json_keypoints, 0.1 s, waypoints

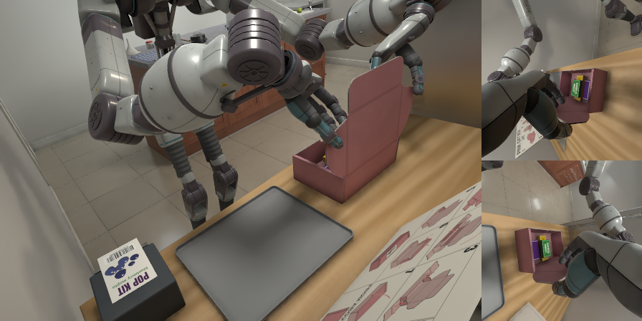R 821 -100 1070, 54 29 -79, -54 84 -5, 47, tips 21 23 153, 30 90 154, 6 92 154. L 829 156 1068, 51 -33 -79, 60 80 6, 51, tips 21 -18 153, 30 -89 155, 6 -90 154. Base. Camera 1120 -558 1363, -68 49 -54, 65 75 -14
{"right": {"points": [755.9, -135.2, 1164.8, 838.7, -128.3, 1072.0, 802.5, -71.6, 1068.3], "thumb": [21.3, 23.3, 153.5], "index": [29.9, 90.3, 154.4], "middle": [5.9, 91.6, 154.4]}, "left": {"points": [767.1, 195.3, 1163.8, 849.9, 184.4, 1070.6, 807.2, 128.0, 1066.2], "thumb": [21.3, -18.0, 153.4], "index": [30.0, -89.0, 154.6], "middle": [6.3, -89.6, 154.4]}, "base": [0.0, 0.0, 0.000]}

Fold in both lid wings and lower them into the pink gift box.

{"right": {"points": [751.1, -122.4, 1169.7, 827.7, -127.9, 1072.0, 798.8, -70.3, 1067.5], "thumb": [21.3, 20.7, 153.4], "index": [29.9, 84.9, 154.4], "middle": [5.9, 85.0, 154.4]}, "left": {"points": [761.2, 183.8, 1168.4, 835.7, 180.5, 1070.4, 807.4, 133.4, 1066.0], "thumb": [22.3, -32.2, 151.8], "index": [30.0, -82.8, 153.1], "middle": [5.9, -87.6, 153.3]}, "base": [-0.4, 0.5, 0.001]}
